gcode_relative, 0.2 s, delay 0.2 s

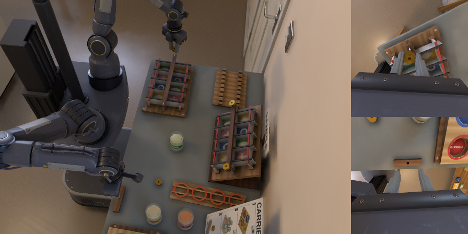R 248 -425 132, 0 0 -100, -1 -100 0, 40. L 367 298 122, 0 0 -100, 83 -55 0, 25. Base. Camera 482 -830 1245, -5 55 -83, 99 11 1

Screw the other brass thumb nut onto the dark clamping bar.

T2 G91 G1 X0.1 Y-0.1 Z-0.4 A0.0 B0.0 C0.0 S0.1
